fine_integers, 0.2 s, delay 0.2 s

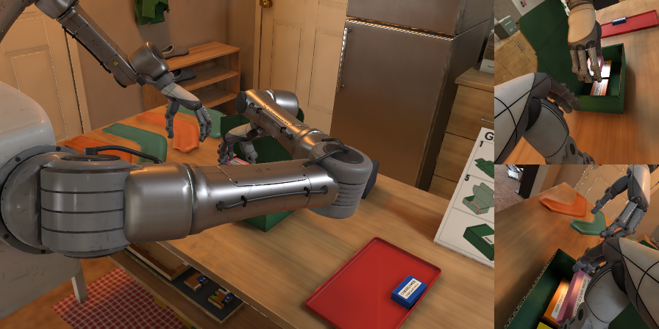R 649 21 107, 0 0 -100, 1 100 0, 79, tips 11 2 134, 26 97 135, 6 98 135, -11 98 131. L 639 209 144, -14 -11 -98, -58 82 0, 75, tips 11 -5 134, 25 -96 136, 6 -97 135, -12 -98 132. Base. Camera -106 -634 700, 67 55 -50, 65 -76 3
64882,2138,10666,219,31399,62,7936,1060,179,13391,2557,9654,13544,640,9818,13529,-1149,9842,13144,63926,20899,14431,8983,-28331,859,7534,1106,-490,13438,2529,-9607,13571,623,-9680,13510,-1166,-9762,13177,0,0,0

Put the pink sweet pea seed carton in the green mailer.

64906,2054,10513,221,31400,76,5848,790,2121,13308,2493,8667,13547,701,8728,13437,-1063,9523,13137,63906,20854,14457,8983,-28327,843,7533,1104,-488,13437,2530,-9620,13571,640,-9599,13519,-1165,-9775,13177,17,0,-1
